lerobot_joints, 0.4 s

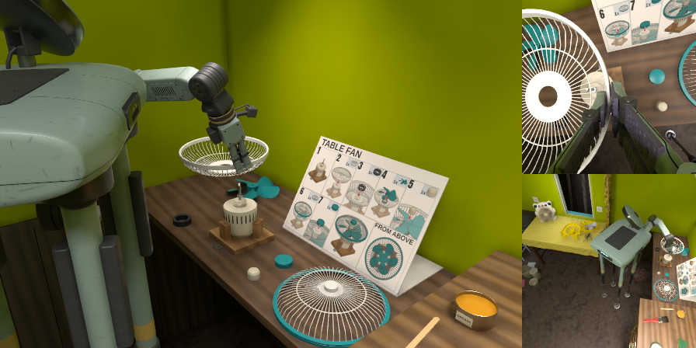R joints 0 114 61 125 78 96 -59, 395 -382 259, 28 -29 -91, -92 -34 -18, 5. Torso joints 617. Base. Camera -662 -309 664, 92 -11 -38, -12 -99 -2
{"j1.pos": 0.4, "j2.pos": 113.5, "j3.pos": 61.4, "j4.pos": 124.6, "j5.pos": 78.4, "j6.pos": 96.0, "j7.pos": -58.9, "grip.pos": 4, "t1.pos": 616.9, "forward.pos": 0.0, "left.pos": 0.0, "turn_left.pos": 0.0}

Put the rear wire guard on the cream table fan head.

{"j1.pos": 10.2, "j2.pos": 113.6, "j3.pos": 61.9, "j4.pos": 125.5, "j5.pos": 79.2, "j6.pos": 98.5, "j7.pos": -63.4, "grip.pos": 0, "t1.pos": 617.2, "forward.pos": 0.0, "left.pos": 0.0, "turn_left.pos": 0.0}
